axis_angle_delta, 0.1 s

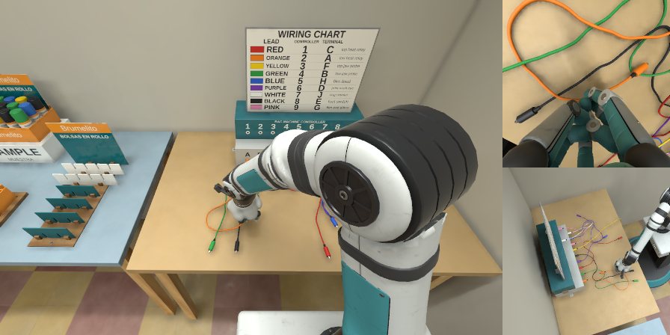R 470 202 873, 24 -6 -97, 6 -100 7, 14, tips 0 24 106, 9 -6 148, 5 9 148, 5 -10 126, 23 9 79. Base. Head 0 45. Camera 23 188 1557, 71 0 -71, 0 -100 0

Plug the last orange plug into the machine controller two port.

position: -0.2 0.6 -1.0; rotation: -0.02 0.01 -1.00 4.2; gripper: 2.1; thumb: 0.0 0.4 -0.6; index: -0.2 0.3 -0.1; middle: 0.0 -0.4 -0.2; ring: 0.7 -0.6 -1.2; little: -0.3 -0.2 1.3
